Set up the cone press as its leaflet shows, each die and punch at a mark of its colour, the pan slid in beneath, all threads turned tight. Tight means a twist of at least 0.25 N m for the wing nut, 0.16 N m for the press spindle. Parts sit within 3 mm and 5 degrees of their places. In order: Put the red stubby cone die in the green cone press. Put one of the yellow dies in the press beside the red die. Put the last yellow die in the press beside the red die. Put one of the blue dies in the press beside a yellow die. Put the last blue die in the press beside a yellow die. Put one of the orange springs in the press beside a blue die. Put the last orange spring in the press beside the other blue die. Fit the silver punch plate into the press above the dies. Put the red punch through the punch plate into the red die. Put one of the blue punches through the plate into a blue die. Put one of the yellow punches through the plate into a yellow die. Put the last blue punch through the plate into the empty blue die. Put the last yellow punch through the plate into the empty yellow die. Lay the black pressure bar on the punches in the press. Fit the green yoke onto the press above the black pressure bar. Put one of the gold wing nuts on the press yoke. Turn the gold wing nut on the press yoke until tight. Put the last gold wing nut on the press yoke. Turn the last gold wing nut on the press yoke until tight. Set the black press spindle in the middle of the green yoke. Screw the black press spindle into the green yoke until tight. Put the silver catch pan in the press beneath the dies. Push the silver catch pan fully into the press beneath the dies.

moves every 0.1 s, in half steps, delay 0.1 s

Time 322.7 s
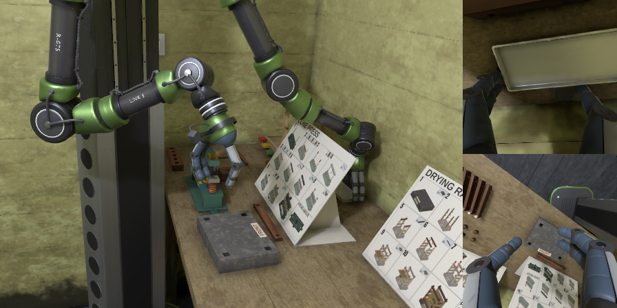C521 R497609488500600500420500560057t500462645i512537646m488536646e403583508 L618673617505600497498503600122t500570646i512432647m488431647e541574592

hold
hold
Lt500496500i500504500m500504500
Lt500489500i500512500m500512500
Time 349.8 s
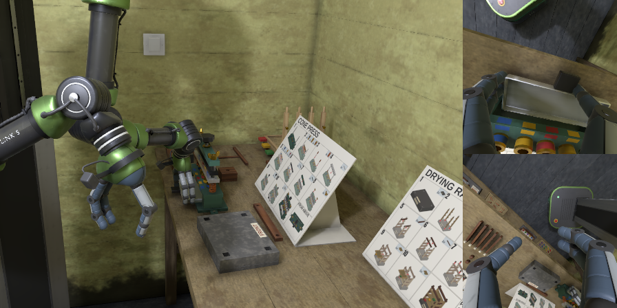C521 R457609431500600500409500542057t500462645i512537646m488536646e362588431 L469670593505600501458501591104t500560646i512441647m488437647e423587512

L512502503
L512502503
L514502504
L512502503
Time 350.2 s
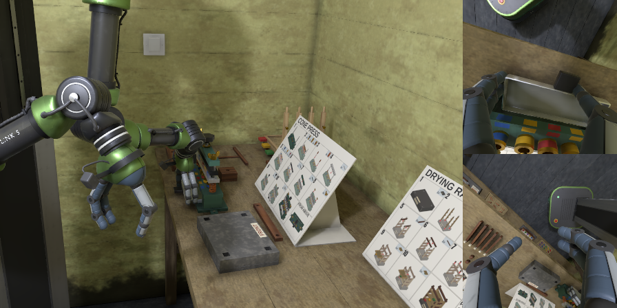C521 R457609431500600500409500542057t500462645i512537646m488536646e362588431 L471671593504600501458501591104t500560646i512441647m488437647e423588513

hold
hold
hold
hold
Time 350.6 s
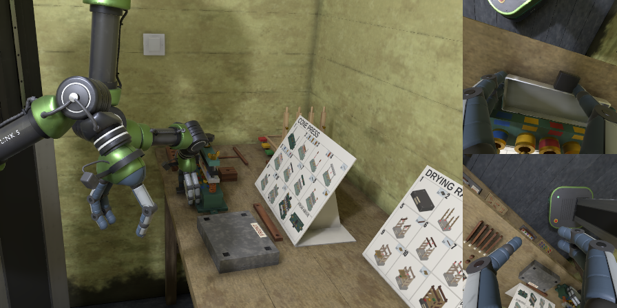C521 R457609431500600500409500542057t500462645i512537646m488536646e362588431 L472671594505600501458501591104t500560646i512441647m488437647e424588515

hold
hold
L498500499
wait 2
Lt500484501i500512501m500516502
L498500499500500500500t500499500i500500501m500500501
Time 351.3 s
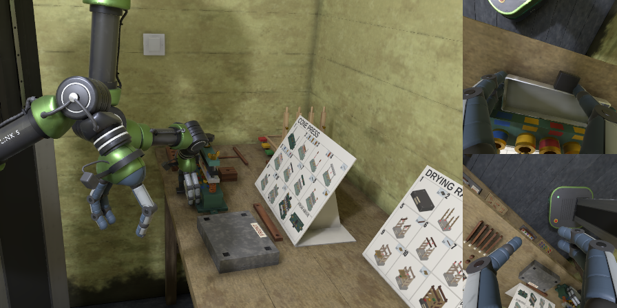C521 R457609431500600500409500542057t500462645i512537646m488536646e362588431 L472671594505600501458501591104t500560646i512441647m488437647e424588515

Lt500501500i500498500m500498500
L498498499t500502500i500497500m500497500
Lt500503501i500497500m500497500
hold
Lt500502500m500499500
Lt500502500i500498500m500502500
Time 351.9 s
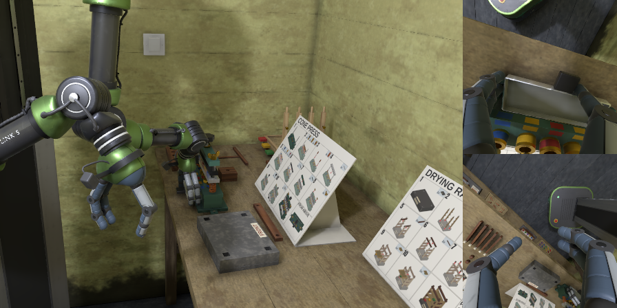C521 R457609431500600500409500542057t500462645i512537646m488536646e362588431 L472671593505600501458501591113t500565646i512437647m488432647e424588515

Li500498500
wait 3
L486500496500504500500
L462500489501510503500
L441500481500518504500
L433500471498524506500
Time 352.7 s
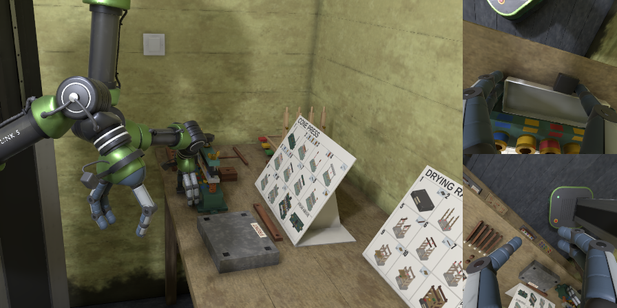C521 R457609431500600500409500542057t500462645i512537646m488536646e362588431 L471671593504600501459501591115t500567646i512434647m488434647e423588513

L440500456498524506500
L457500446500524507500
L474500448501518506500
L487500465501512503500
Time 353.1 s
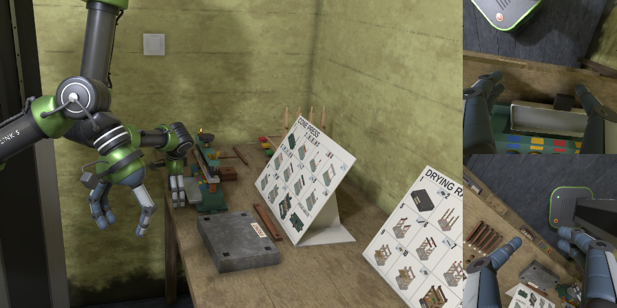C521 R457609431500600500409500542057t500462645i512537646m488536646e362588431 L461671587501600500471500596115t500567646i512434647m488434647e419585505

L503500485
L522500500
L538500508
L546500513
